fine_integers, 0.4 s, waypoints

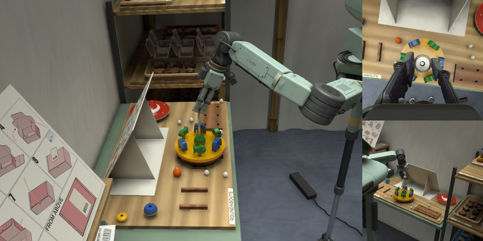R 764 -40 235, 40 -4 -91, -7 -100 1, 34. Base. Camera 935 1151 916, -7 -85 -53, -99 12 -6
76428,-3973,23506,30486,-1032,6455,3376,0,0,0

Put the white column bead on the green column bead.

76434,-3939,18074,30488,-1035,6458,2785,-3,12,1
